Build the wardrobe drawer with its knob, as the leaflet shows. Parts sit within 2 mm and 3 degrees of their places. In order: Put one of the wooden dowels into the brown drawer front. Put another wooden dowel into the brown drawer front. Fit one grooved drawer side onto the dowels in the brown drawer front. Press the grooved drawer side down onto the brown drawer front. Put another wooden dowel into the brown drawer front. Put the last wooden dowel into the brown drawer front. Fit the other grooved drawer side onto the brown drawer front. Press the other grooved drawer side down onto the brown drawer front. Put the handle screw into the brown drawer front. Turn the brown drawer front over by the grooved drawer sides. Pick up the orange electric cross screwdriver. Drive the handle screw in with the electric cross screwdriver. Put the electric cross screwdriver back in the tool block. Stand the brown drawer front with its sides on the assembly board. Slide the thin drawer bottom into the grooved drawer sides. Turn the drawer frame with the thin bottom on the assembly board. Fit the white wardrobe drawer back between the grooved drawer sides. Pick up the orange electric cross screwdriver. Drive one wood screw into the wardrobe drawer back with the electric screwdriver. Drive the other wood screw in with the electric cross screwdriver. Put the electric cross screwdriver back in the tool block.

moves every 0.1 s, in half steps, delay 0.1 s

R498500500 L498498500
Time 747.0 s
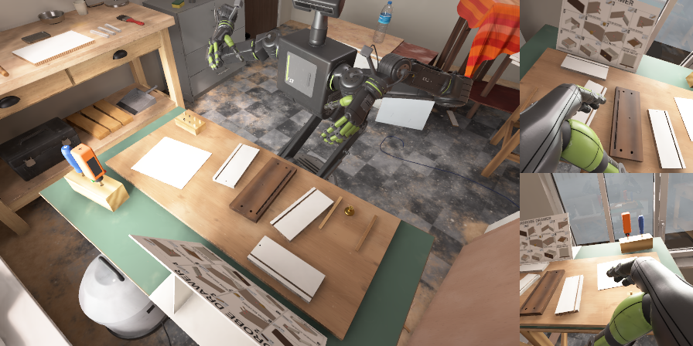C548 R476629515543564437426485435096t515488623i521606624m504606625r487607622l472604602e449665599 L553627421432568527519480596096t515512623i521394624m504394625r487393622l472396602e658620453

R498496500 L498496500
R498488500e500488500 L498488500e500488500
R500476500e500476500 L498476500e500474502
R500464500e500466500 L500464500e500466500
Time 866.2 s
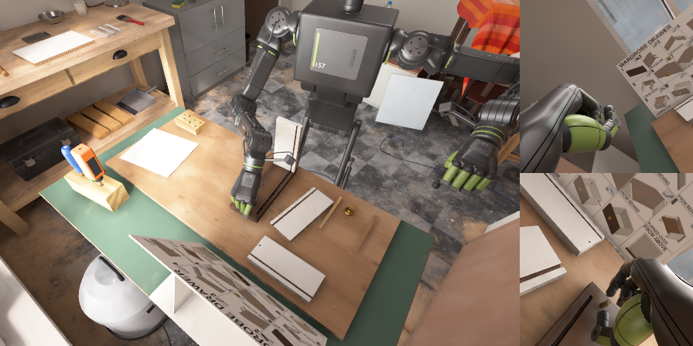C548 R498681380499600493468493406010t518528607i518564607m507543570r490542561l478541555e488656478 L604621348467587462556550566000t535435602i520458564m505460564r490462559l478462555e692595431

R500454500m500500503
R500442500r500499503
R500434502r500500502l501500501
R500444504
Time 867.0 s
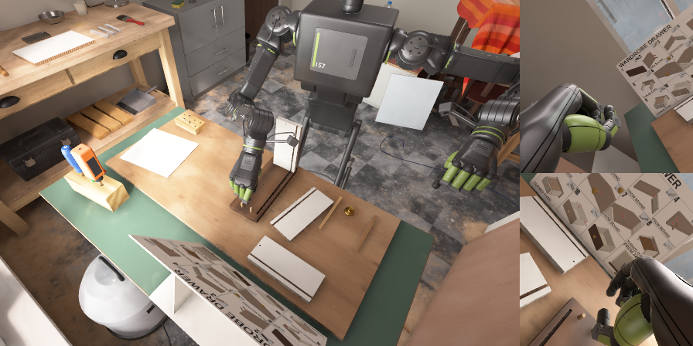C548 R498663380498600493468493406009t518530606i518564607m507543574r490540566l479539560e486651472 L604621348467587462556550566000t535435602i520458564m505460564r490462559l478462555e692595431

hold
B500496497
B502485488
B503470477
B503457467
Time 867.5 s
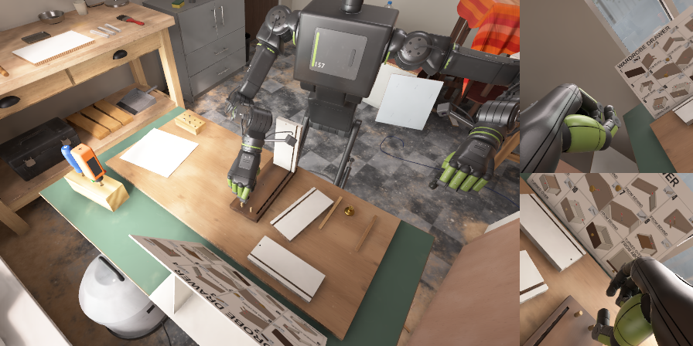C548 R493663382497600493466493406009t518530606i518564607m507543574r490540566l479539560e479651478 L598621349466586463557550565000t535435602i520458564m505460564r490462559l478462555e683595429

B504449460
B504446457
B504449460
B503457467
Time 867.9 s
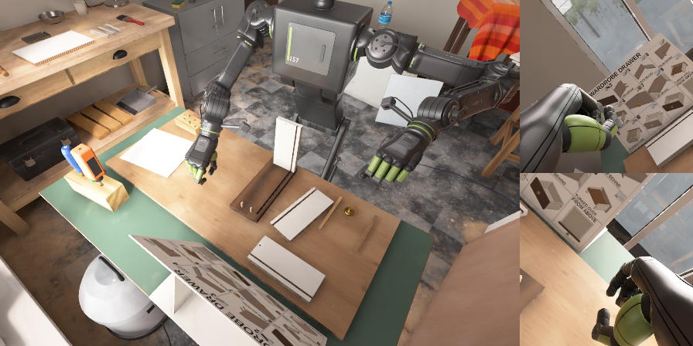C548 R460664400498600493456493411009t518530606i518564607m507543574r490540566l479539560e461651494 L560621355463587467564550558000t535435602i520458564m505460564r490462559l478462555e659595425

B502470476
B501486488
hold
hold
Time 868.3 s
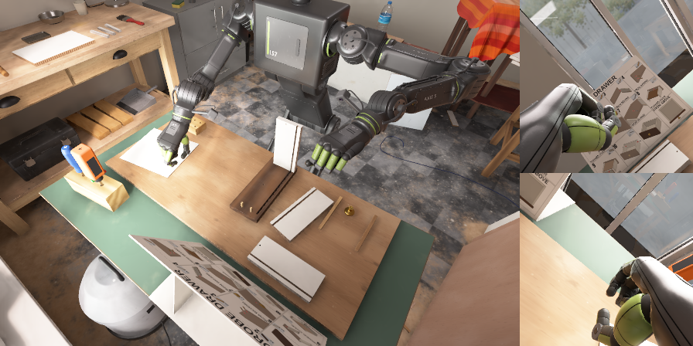C548 R440663415498600493449493414009t518530606i518564607m507543574r490540566l479539560e448651507 L536620363461587469569550553000t535435602i520458564m505460564r490462559l478462555e641594425

hold
hold
hold
hold
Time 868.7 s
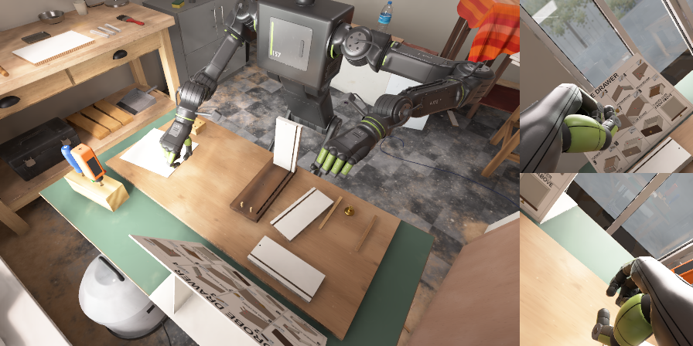C548 R442663413497600494449493414009t518530606i518564607m507543574r490540566l479539560e448651506 L539621361460587470568550553000t535435602i520458564m505460564r490462559l478462555e641595425

hold
hold
hold
hold
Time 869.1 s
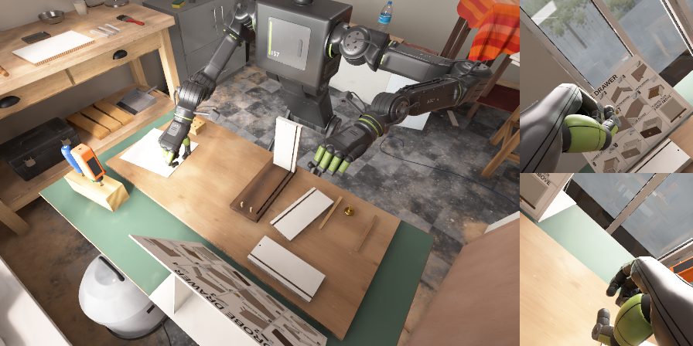C548 R441663414497600493449493414009t518530606i518564607m507543574r490540566l479539560e448651506 L538621362460587470568550553000t535435602i520458564m505460564r490462559l478462555e641595425

Lt499503503i500503506m500500502
Lt499517514i500504530m500503514r500500501
Lt492544524i502482555m500484546l500500501
Lt483565518i505442554m500456557r500499505l501499503
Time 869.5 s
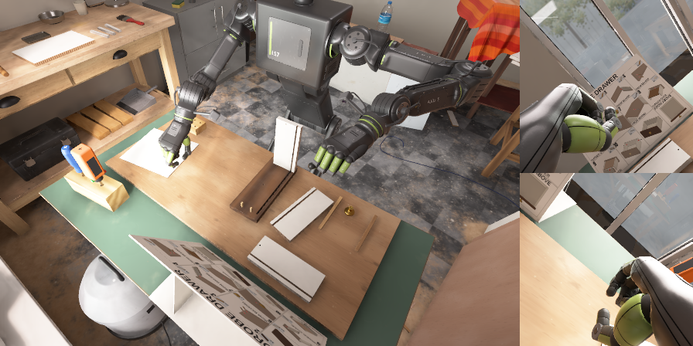C548 R441663414497600493449493414009t518530606i518564607m507543574r490540566l479539560e448651506 L538621361460587470568550553000t535440607i520463573m505461568r490462559l478462555e641595425

Lt484554508i504439532m501435543
Lt488536498i502453504m501448516l501500502
Lt494516496m501472501l500500502
Lr500499501
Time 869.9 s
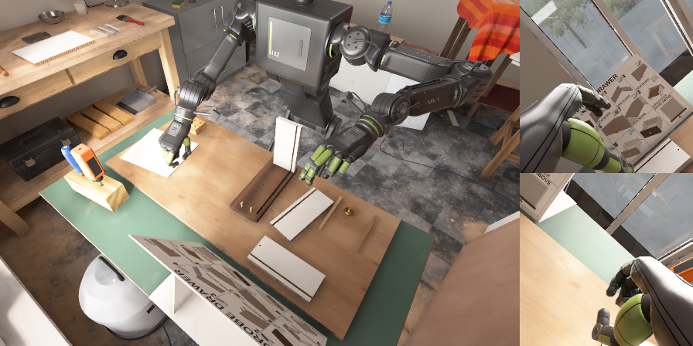C548 R441663414497600493449493414009t518530606i518564607m507543574r490540566l479539560e448651506 L538621361460587470568550553087t519505625i524402627m506403626r491462563l479462558e641595425

Ll500499501
R498496506 L498500502t499498501i500502501m500502500r500499501l500499501
R490488516498500502500 L492508498502498496500r500499501
R480478530494498502500 L484522492504494492500
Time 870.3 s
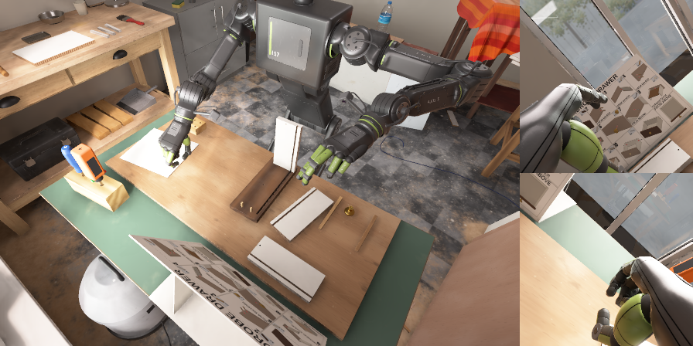C548 R441663414497600493449493414009t518530606i518564607m507543574r490540566l479539560e448651507 L538621361460587470568550553096t515511623i524395625m506395625r491461565l478461559e641595424

R465464548490496504500 L474538484506490486500r500499501
R455454561488496506500 L468554476508488482500
R449448567488496506500 L462560472510488480500
R447444571488494506500 L462564472510486478500
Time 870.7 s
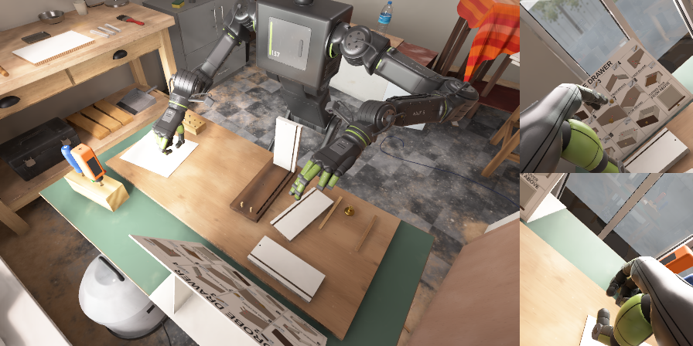C548 R433655425493599485452484414009t518530606i518564607m507543574r490540566l479539560e441651519 L532632356473592473569538561096t515509624i524397625m506397625r491460566l478461560e628611415

R447446573488494508500 L462564472510486478500
R449446573486494508500 L462564472510486478500
R449444571486494506500 L462566470510486478500
R447444571488496506500 L462566470508486478500
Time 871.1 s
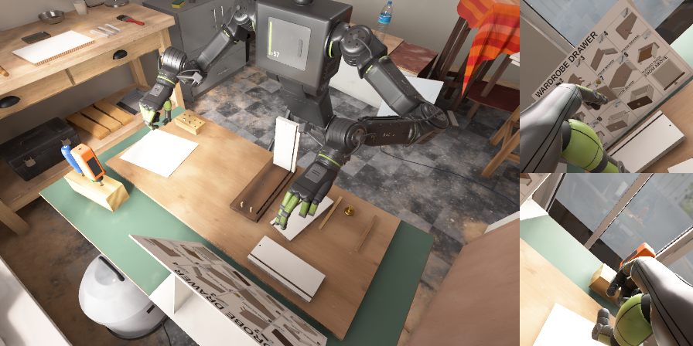C548 R422644438489596476456474414009t518530606i518564607m507543574r490540566l479539560e435649532 L525645351489597479568523570096t515509624i524397625m506397625r491460566l478461560e615620409

R445446573488496506500 L460566470508486478500
R447446571486494506500 L464564472508486480500
R447446571486494508500 L472560476508488484500
R449446571486496508500 L482556482506492488500
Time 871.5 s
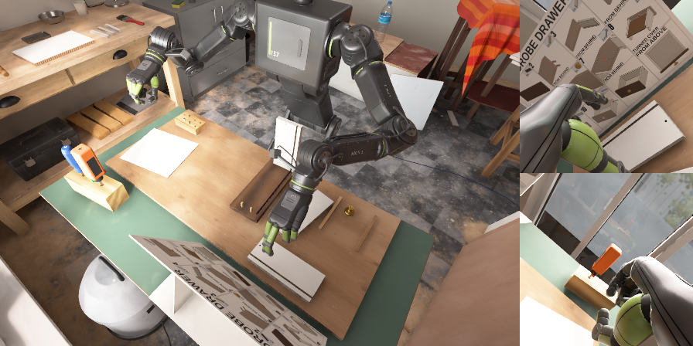C548 R410632453485593466462463415009t518530606i518564607m507543574r490540566l479539560e431645549 L517661344507599486563506578096t515509624i524397625m506397625r491460566l478461560e597626405

R453448567488496506500 L494550488502496492500
R457454559490496506500e503488542 L502542492
R469466544492496504500 L506530496
R482478528494498502500 L504518498
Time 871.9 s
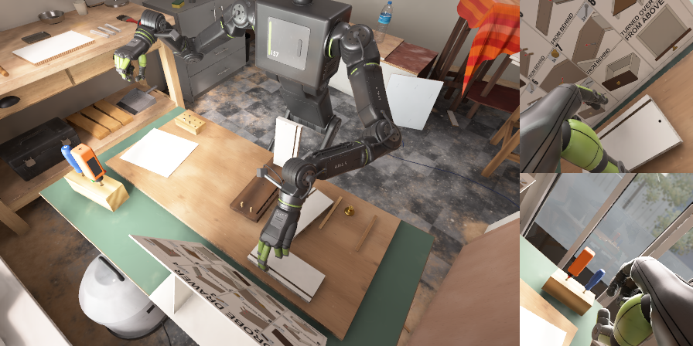C548 R399621467482588457467453418009t518530606i518564607m507543574r490540566l479539560e431640562 L515672341514598490560499580096t515509624i524397625m506397625r491460566l478461560e589629405

R492488512498500502500
R500496504
hold
hold
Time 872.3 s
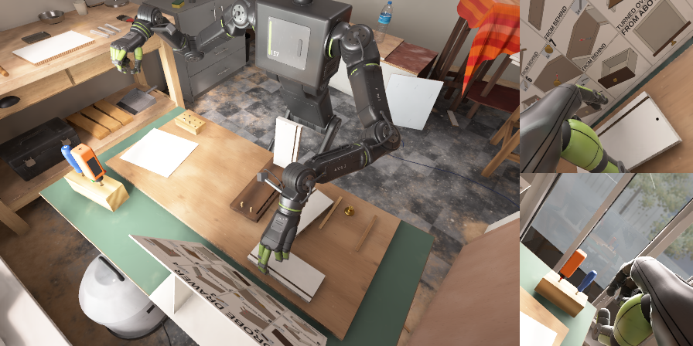C548 R397619470481587454468451419009t518530606i518564607m507543574r490540566l479539560e431640564 L515675341514598490560500580096t515509624i524397625m506397625r491460566l478461560e589630405

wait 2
L504498502
R504498500
L502496502
hold
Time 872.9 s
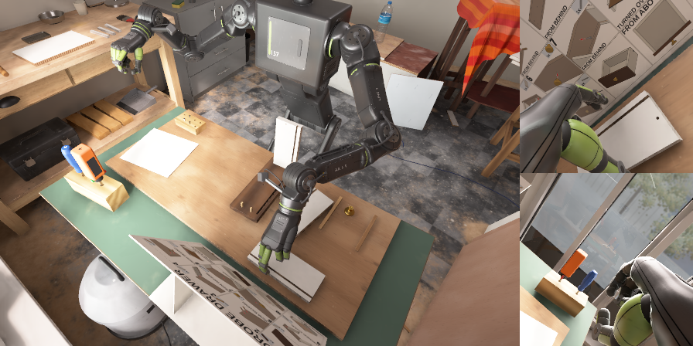C548 R397619470481587454468451419009t518530606i518564607m507543574r490540566l479539560e431640564 L516675341514598490560500580096t515509624i524397625m506397625r491460566l478461560e589630405

hold
L502504500
L504510500
L506518500
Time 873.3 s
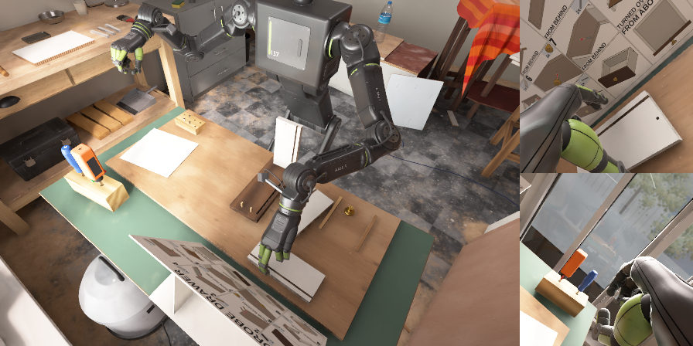C548 R397619470481587454468451419009t518530606i518564607m507543574r490540566l479539560e431640564 L516675341514598490560500580096t515509624i524397625m506397625r491460566l478461560e589630405

L506524498500502500500e500502500
L506526498
L506522498498500500500
L504520498
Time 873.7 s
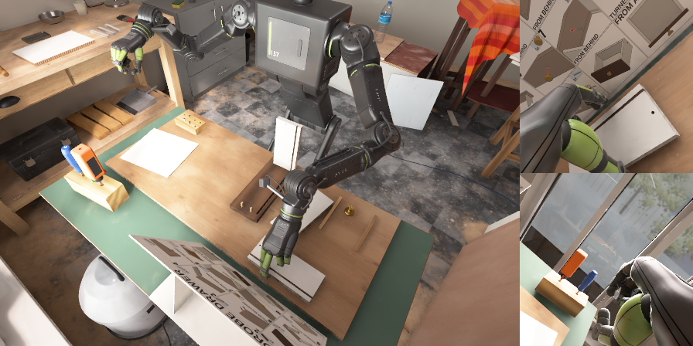C548 R397619470481587454468451419009t518530606i518564607m507543574r490540566l479539560e431640564 L517681340514598489561500580096t515509624i524397625m506397625r491460566l478461560e590631406

L504516498
L504510500
L504506502
hold
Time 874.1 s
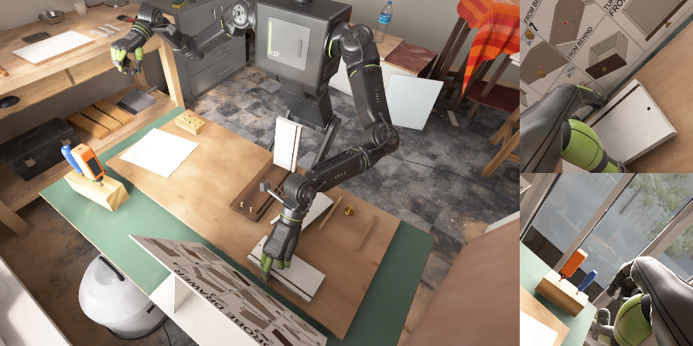C548 R397619470481587454468451419009t518530606i518564607m507543574r490540566l479539560e431640564 L517684340514598489561500580096t515509624i524397625m506397625r491460566l478461560e590632407

L502498500
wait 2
Lt500495500i500505500m500505500
hold
Lt500495500i500504500m500505500
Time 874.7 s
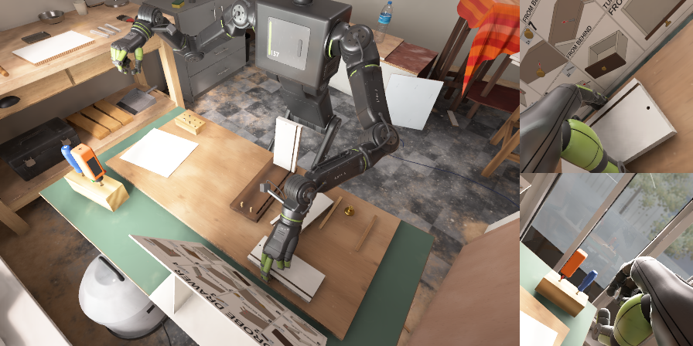C548 R397619470481587455468451419009t518530606i518564607m507543574r490540566l479539560e431640564 L517685340514598489561500580094t515508624i524399626m506398625r491460566l478461560e590632407

Lt500495500i500504500m500505500
Lt500495500i500505500m500505500
Lt500499500m500505500
Lt500492501
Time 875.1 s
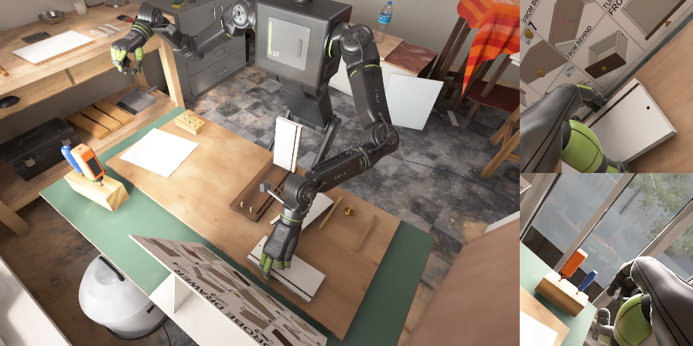C548 R397619470481587454468451419009t518530606i518564607m507543574r490540566l479539560e431640564 L517684340514598489561500580082t515502624i524404625m506404625r491460566l478461560e590632407

Lt501473500i499510501m500511499r499500498l501500498
Lt502456496i498518501m500518498r499500497
Lt503453494i498522501m500521498l501500497
Lt503454493i498524500m500524497r500500497
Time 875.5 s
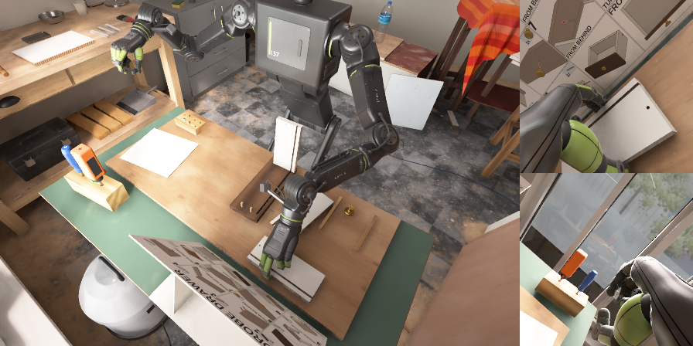C548 R397619470481587454468451419009t518530606i518564607m507543574r490540566l479539560e431640564 L517685340514598489561500580079t515499625i524405625m506405625r490460563l479461558e590632407

Lr500500497l501500497
hold
L502494502i499524500r500500497l500500498
L502486502t502455493l500500498
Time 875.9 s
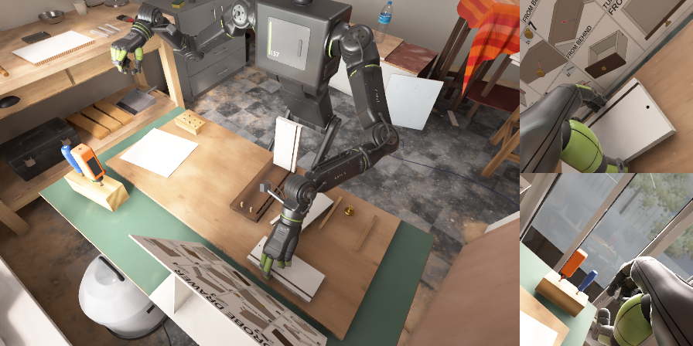C548 R397619470481587455468451419009t518530606i518564607m507543574r490540566l479539560e431640564 L517684340514598489561500580078t516498625i524405625m506405625r490460560l479461555e590632407

L502468500
R502498502 L502452502500500502500m499524497r500499498l500499498
L506440504498496506500
L510436504496492510500
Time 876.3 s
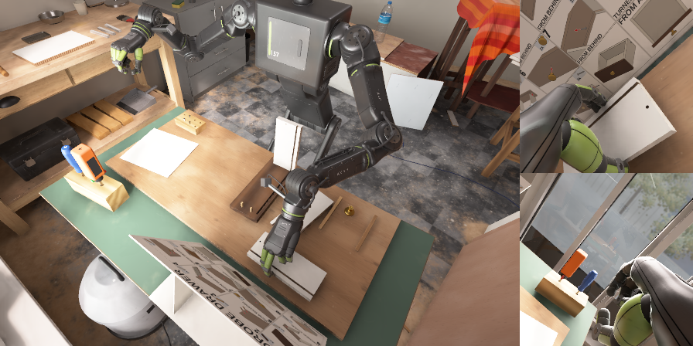C548 R397619470481587455468451419009t518530606i518564607m507543574r490540566l479539560e431640564 L518676340512599489560502580078t515499625i524405625m506405625r490459558l478460552e592630406

L514444502494486516500r500499499l500499499
L518458504492480522500
L520464506492478524500
L520466506492478526500r500499499l500499499
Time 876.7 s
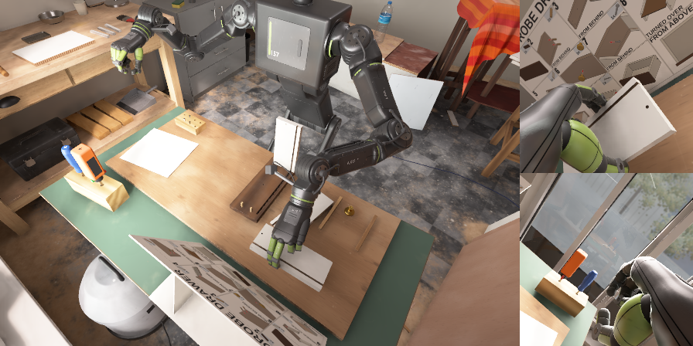C548 R397619470481587454468451419009t518530606i518564607m507543574r490540566l479539560e431640564 L520667340501599484549513586078t515499625i524405625m506405625r490458557l478459551e597629406

L520466506490476526500
L520466506490476524500
L524466506490478524500e534500512
L528468506490478524500
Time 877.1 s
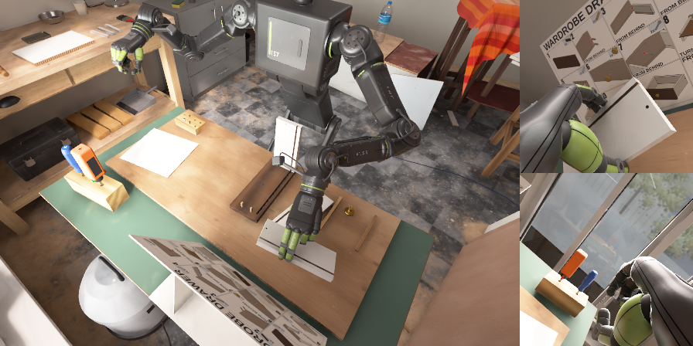C548 R397619470481587454468451419009t518530606i518564607m507543574r490540566l479539560e431640564 L524659341486596476529527592078t515499625i524405625m506405625r490458556l478458551e605631410

L538468508492478524500
L548468509492478526500
L556468509490478526500
L558468511490478524500
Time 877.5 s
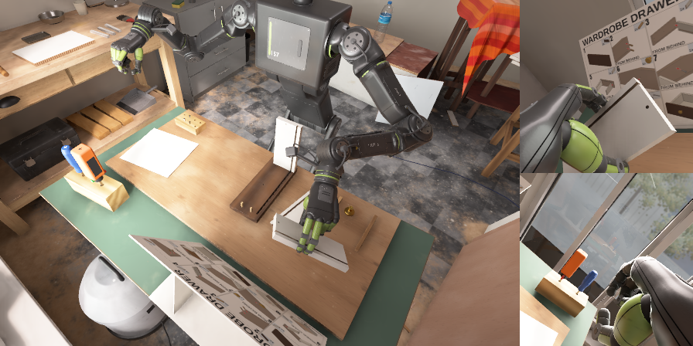C548 R397619470481587454468451419009t518530606i518564607m507543574r490540566l479539560e431640564 L534652342471589464503539592078t515499625i524405625m506405625r490458556l478458551e618630415

L558468511490478524500
L558468511492476524500
L558468511492476524500
L558468511490478524500e544472525
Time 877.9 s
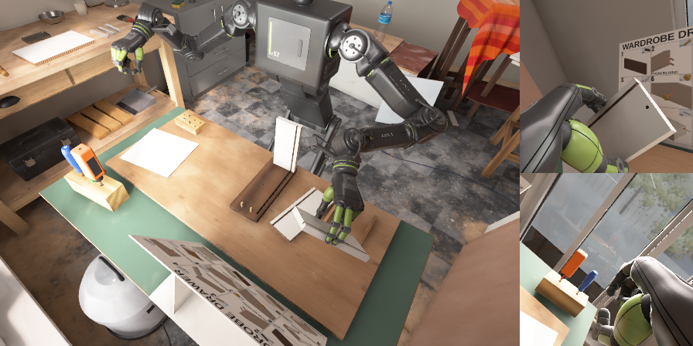C548 R397619470481587455468451419009t518530606i518564607m507543574r490540566l479539560e431640564 L547645343463579451479544587078t515499625i524405625m506405625r490458556l478458551e629627421

L558470511490478524500e542468523
L556470511492478524500
L556470511492478526500
L556468509490476526500
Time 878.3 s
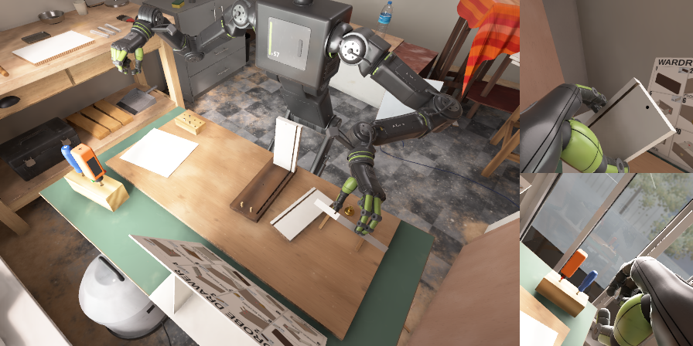C548 R397619470481587454468451419009t518530606i518564607m507543574r490540566l479539560e431640564 L559638345458568439457544579078t515499625i524405625m506405625r490458556l478458551e638619427

L556468511490476524500
L554468511492478524500
L554470511492478524500
L558470509490476526500e510536536
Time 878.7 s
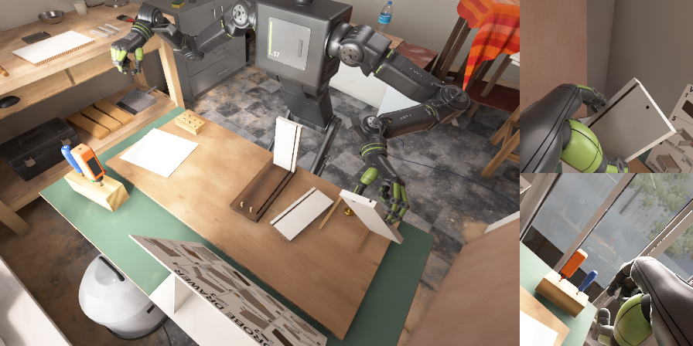C548 R397619470481587455468451419009t518530606i518564607m507543574r490540566l479539560e431640564 L570632346458557429438540568078t515499625i524405625m506405625r490458556l478458551e642617431

L562468511490476526500e509540540
L568468511490476524500e509544546
L578470511490476524500e505548552
L588468511490476524500e503546556
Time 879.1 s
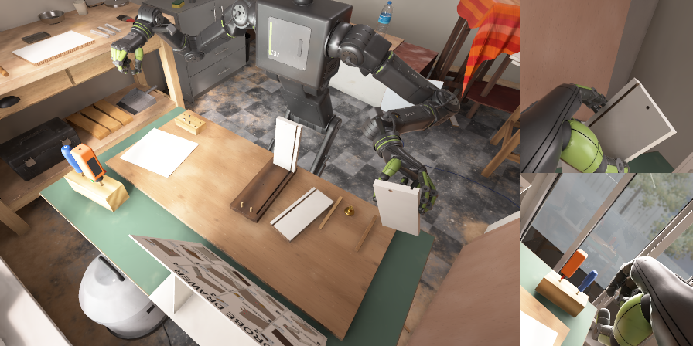C548 R397619470481587454468451419009t518530606i518564607m507543574r490540566l479539560e431640564 L587624348463541417419529550078t515499625i524405625m506405625r490458556l478458551e644629443

L594470513490478526500e501542556
L594470513490478526500e499538550
L594470513490476524500e495534542
L594468513490476524500e492528534
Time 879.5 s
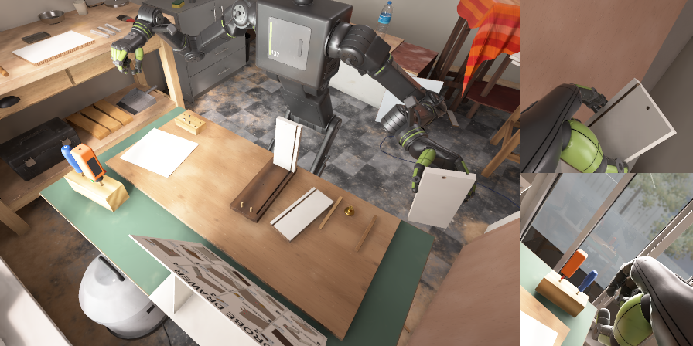C548 R397619470481587454468451419009t518530606i518564607m507543574r490540566l479539560e431640564 L605618350471530409408517536078t515499625i524405625m506405625r490458556l478458551e644636452

L588470511490478524500e492524526
L580472509492480522500e492518516
L562478507494484516500e492512508
L540484504496488510500e496508504
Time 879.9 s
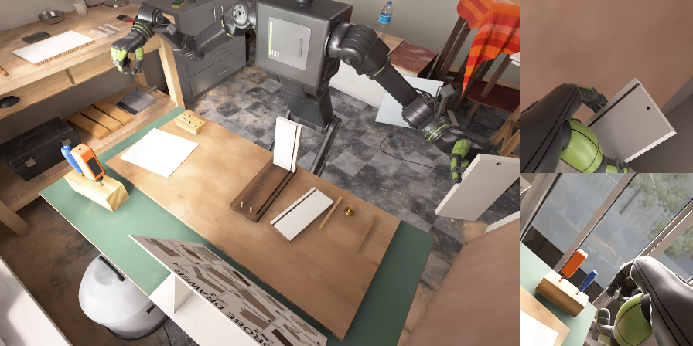C548 R397619470481587454468451419009t518530606i518564607m507543574r490540566l479539560e431640564 L624612352481520404402503520078t514499625i524405625m506405625r490458556l478458551e643641458

L518492504e498504502
L504496502498498502500e500502500
hold
hold
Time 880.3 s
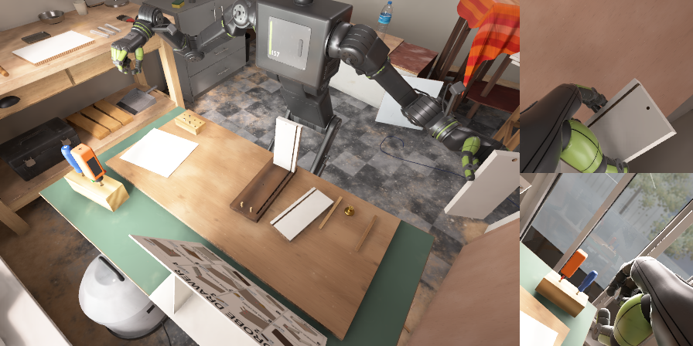C548 R397619470481587454468451419009t518530606i518564607m507543574r490540566l479539560e431640564 L628611352484517403401500516078t514499625i524405625m506405625r490458556l478458551e642642459

hold
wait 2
L496496502
hold
hold
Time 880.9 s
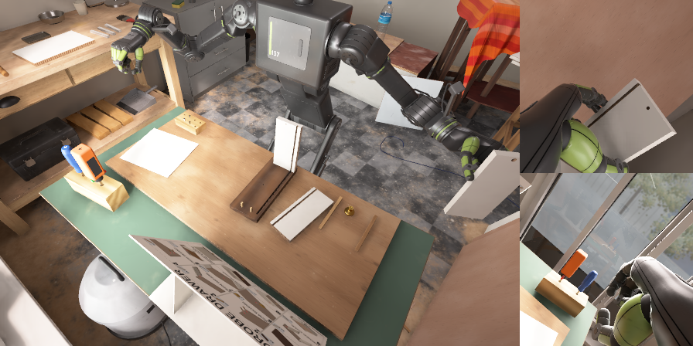C548 R397619470481587454468451419009t518530606i518564607m507543574r490540566l479539560e431640564 L628611352484517403401500516078t514499625i524405625m506405625r490458556l478458551e642642459

L500498500
hold
B500496497
B500486489
B499472478
Lt504455493i498525500r499499500 B497459468
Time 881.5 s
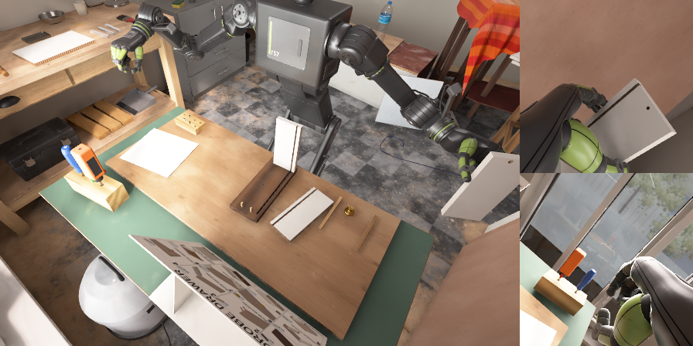C548 R396618473480587455467451419009t518530606i518564607m507543574r490540566l479539560e430640567 L625612351483518403402499517078t514499625i524405625m506405625r490458556l478458551e639642459

B497450462
B497446459
B497448460
B497455465
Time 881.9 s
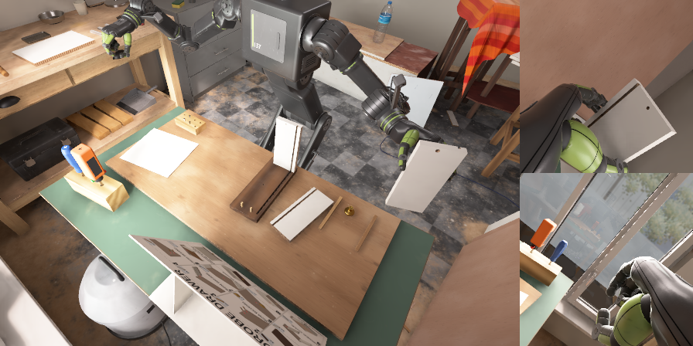C548 R372619509475587457457451424009t518530606i518564607m507543574r490540566l479539560e418640600 L583610360471517406405500530078t514499625i523405625m506405625r489457556l478458551e611642463

B498466474
B499480484
L510504494 B500492492
B502489490
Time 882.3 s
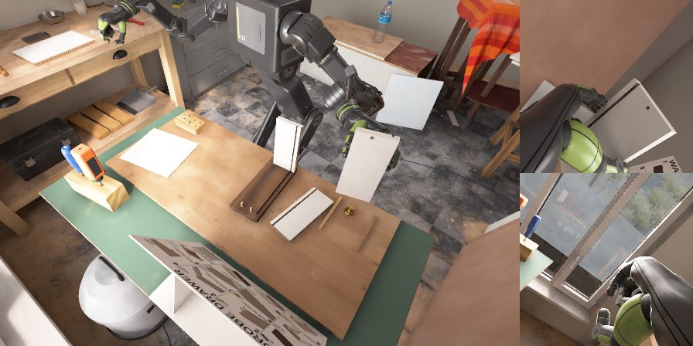C548 R362619529472587459452450428009t518530606i518564607m507543574r490540566l479539560e415640613 L563610366465517408407500536078t514499625i523405625m506405625r489457556l478458551e600642466

B504476481
B506462469
B507452461
B508447457
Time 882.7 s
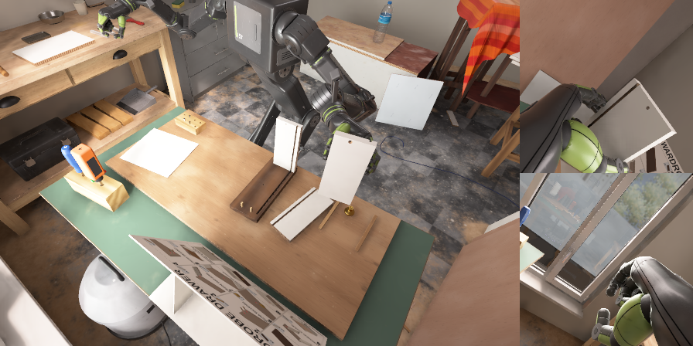C548 R357618541469587462449451430009t518530606i518564607m507543574r490540566l479539560e412640625 L548612367459518410409499541078t514499625i523405625m506405625r489457556l478458551e588642468

B508447458
B507453462
B506463470
B504476480
